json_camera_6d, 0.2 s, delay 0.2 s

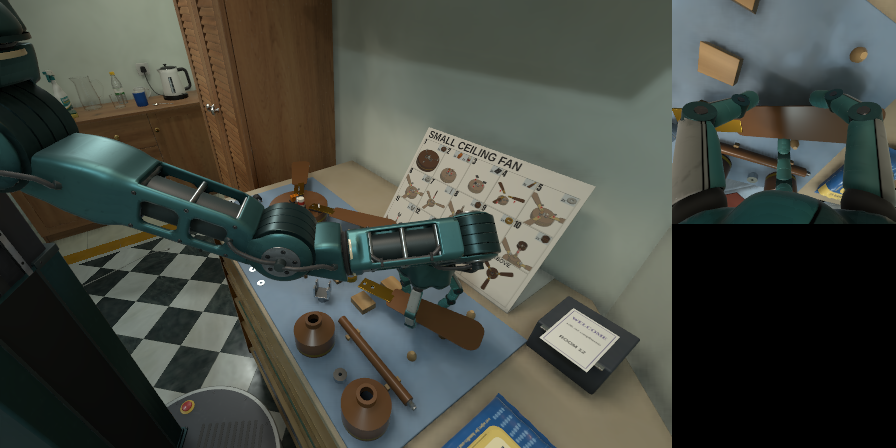R 171 161 644, 6 78 63, 48 53 -70, 71, tips 0 -42 152, 37 21 152, -41 24 152. Base. Camera 566, -2 -81 -58
{"arm": {"position": [0.171, 0.161, 0.644], "rotation": [0.877, -0.341, 0.339, 0.478, 0.531, -0.700], "gripper": 0.071, "thumb": [0.000, -0.042, 0.152], "index": [0.037, 0.021, 0.152], "middle": [-0.041, 0.024, 0.152]}, "base": [0.000, 0.000, 0.000]}

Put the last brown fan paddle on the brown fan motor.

{"arm": {"position": [0.171, 0.152, 0.638], "rotation": [0.877, -0.341, 0.340, 0.477, 0.531, -0.700], "gripper": 0.057, "thumb": [0.000, -0.041, 0.152], "index": [0.035, 0.021, 0.152], "middle": [-0.035, 0.020, 0.152]}, "base": [0.000, 0.000, 0.000]}
